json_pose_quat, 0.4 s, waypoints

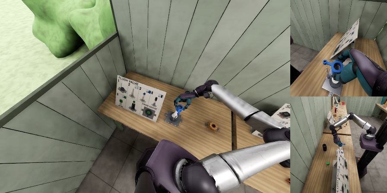R 406 175 202, -51 -10 -85, -22 98 2, 37, tips 15 20 124, 24 72 125, 6 73 125, -10 43 56, -22 41 51. Base. Camera 0 195 836, 44 32 -84, 59 -81 0
{"arm": {"position": [0.406, 0.175, 0.202], "rotation": [0.270, 0.109, -0.956, 0.023], "gripper": 0.037, "thumb": [0.015, 0.020, 0.124], "index": [0.024, 0.072, 0.125], "middle": [0.006, 0.073, 0.125], "ring": [-0.010, 0.043, 0.056], "little": [-0.022, 0.041, 0.051]}, "base": [0.000, 0.000, 0.000]}

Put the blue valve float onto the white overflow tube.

{"arm": {"position": [0.407, 0.175, 0.133], "gripper": 0.023, "thumb": [0.015, 0.033, 0.122], "index": [0.023, 0.066, 0.124], "middle": [0.006, 0.066, 0.123], "little": [-0.021, 0.041, 0.051]}}
